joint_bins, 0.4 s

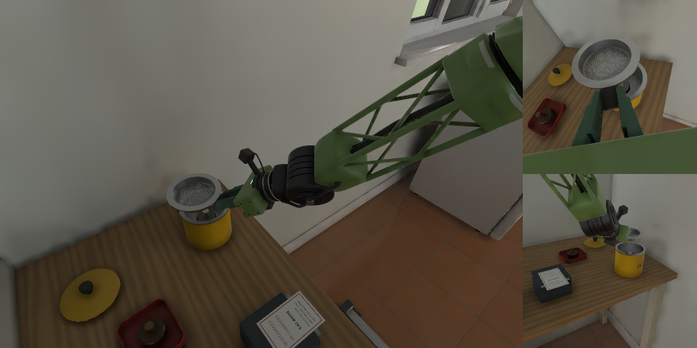R joints 7 37 104 146 17 26, 1028 -86 174, 81 6 -58, 7 -100 0, 23. Torso joints 552. Base. Camera 746 299 660, 32 -69 -65, -90 -43 1

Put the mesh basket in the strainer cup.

129 131 130 135 133 121 30 128 128 128 128
